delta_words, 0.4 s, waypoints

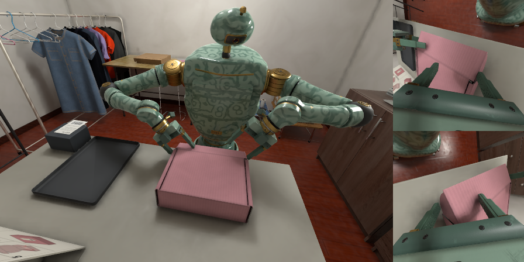R -38 464 573, 63 77 -12, 75 -64 -13, 91. L 181 408 523, -57 82 8, 80 58 -15, 91. Base. Camera 1266, 2 54 84, 100 -4 0

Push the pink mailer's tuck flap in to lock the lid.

R down 6 near 1 tipaway 1 tipleft 1 close 1 L left 72 up 21 near 46 tipnear 5 tipright 6 close 78 B500500500
